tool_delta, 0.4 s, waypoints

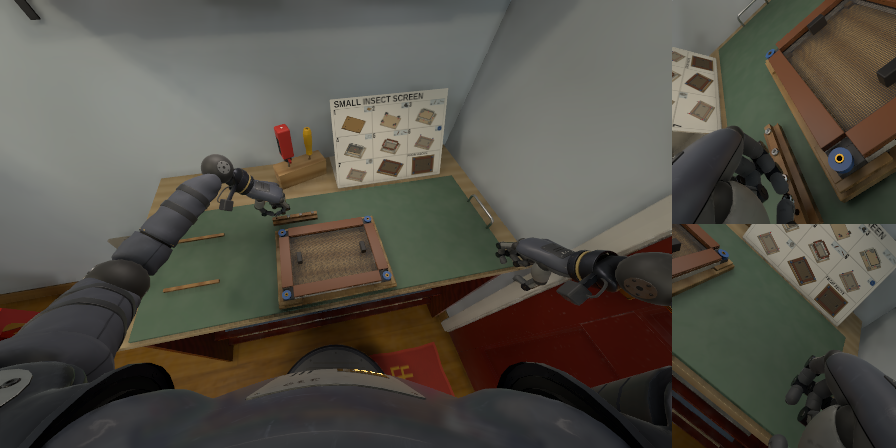R 406 498 213, 0 100 -1, -30 1 95, 17, tips 17 24 107, 17 70 108, 6 43 74, -10 40 66, -21 39 60. L -192 578 440, -1 100 0, -98 0 -19, 0, tips 17 -34 107, 19 -55 108, 7 -44 68, -10 -41 61, -21 -40 55. Base. Head 0 55. Camera 1455, 0 82 57, 100 0 0

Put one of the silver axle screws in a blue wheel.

R500500500500500500500t500499500i500500500m500500500r500500500l500500500 L550487496500500500500t500497499i500503499m500500500r500501500l500500500 B500500500
